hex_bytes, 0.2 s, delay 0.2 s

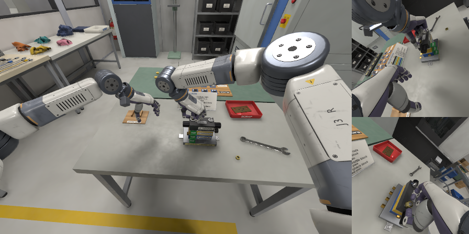R 78 411 426, 0 100 0, 99 0 -11, 14, tips 17 27 106, 18 66 108, 7 45 65, -10 42 57, -22 41 52. L -125 404 439, 0 100 0, -85 0 -53, 71, tips 15 -4 125, 21 -89 126, 4 -89 126, -12 -90 122, -28 -92 108. Base. Head -2 43. Camera 533, 0 68 73, 100 0 0

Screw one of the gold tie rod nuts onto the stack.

80D80F8017FA7FB2ACD6C8008008008008008008007F28288008098118057FA817800800800800800800425800800800800800800800800800800800800800800800800800800800800
